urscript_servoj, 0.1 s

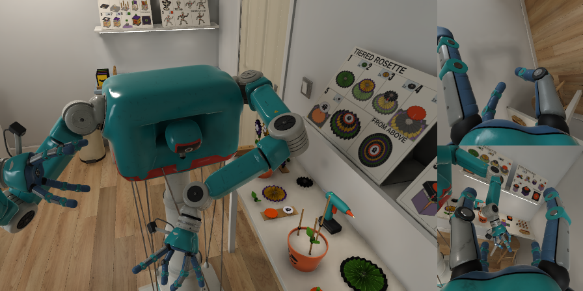R joints 18 44 32 120 -57 82 -96, 351 -297 577, 25 96 -7, 89 -26 -37, 126, tips 0 -73 123, 72 0 123, 0 72 123, -72 0 123. L joints 91 12 -97 89 -150 44 -39, 474 -159 294, 54 -56 -63, -84 -31 -45, 27, tips 0 20 123, 96 0 109, 0 -20 123, -96 0 108. Torso joints 609. Base. Camera 929 -237 953, -78 34 -52, 40 92 1
servoj([0.3085, 0.7619, 0.5547, 2.1001, -0.9938, 1.4297, -1.6841]) # right
rq_move(0) # right
set_thumb([0.000, -0.073, 0.123]) # right
set_index([0.072, 0.000, 0.123]) # right
set_middle([0.000, 0.072, 0.123]) # right
set_ring([-0.072, 0.000, 0.123]) # right
servoj([1.5811, 0.2119, -1.7006, 1.5605, -2.6130, 0.7609, -0.6830]) # left
rq_move(201) # left
set_thumb([0.000, 0.020, 0.123]) # left
set_index([0.096, 0.000, 0.109]) # left
set_middle([0.000, -0.020, 0.123]) # left
set_ring([-0.096, 0.000, 0.108]) # left
set_torso([0.609])
set_base([0.000, 0.000, 0.0000])

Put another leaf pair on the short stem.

servoj([0.3075, 0.7614, 0.5562, 2.0998, -0.9935, 1.4300, -1.6848]) # right
servoj([1.5803, 0.2121, -1.7013, 1.5592, -2.6139, 0.7603, -0.6835]) # left
rq_move(200) # left
set_index([0.097, 0.000, 0.109]) # left
set_middle([0.000, -0.021, 0.123]) # left
set_base([-0.055, -0.005, 0.0661])
